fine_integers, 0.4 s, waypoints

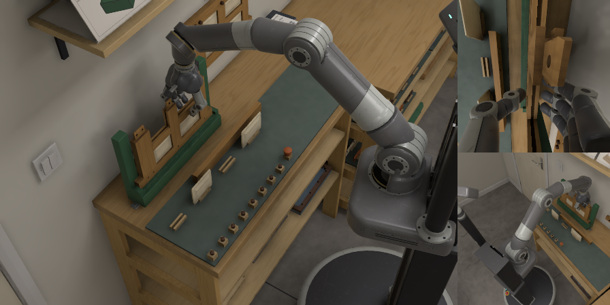R 733 -111 186, 9 -2 -100, 96 -26 10, 29, tips 0 -27 176, 30 25 178, 0 25 178, -30 25 178. Base. Camera 113 1133 1505, 24 -62 -75, -95 -31 -5
73296,-11104,18608,24342,18621,947,2887,0,-2725,17611,3034,2459,17824,0,2491,17785,-3034,2500,17839,0,0,0

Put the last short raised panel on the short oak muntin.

70995,-10610,22969,24335,18619,950,2148,0,-1939,17360,3034,2031,17673,0,2165,17684,-3034,2072,17688,1,-1,-4
